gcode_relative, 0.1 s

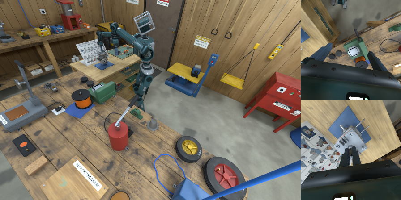R 561 -252 1094, 0 0 -100, -20 98 0, 10. L 390 357 1351, 0 0 -100, 0 100 0, 110. Base. Camera 433 1571 1887, -26 -67 -69, -96 25 12

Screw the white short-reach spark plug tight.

T1 G91 G1 X0.0 Y0.0 Z0.0 A0.0 B0.3 C-12.7 S0.0
